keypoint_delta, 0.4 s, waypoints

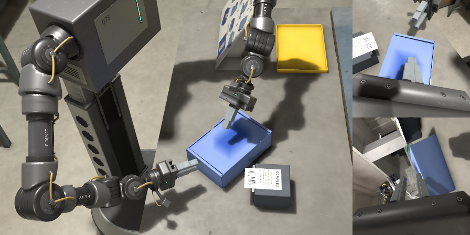R -67 1154 813, 90 13 41, -19 98 10, 25. L 49 1109 936, -45 70 -55, -70 10 70, 0. Base. Camera 1259, -8 75 66, 99 11 0

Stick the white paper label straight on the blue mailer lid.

R640522397475500547481501532 L532483471482498518480502517
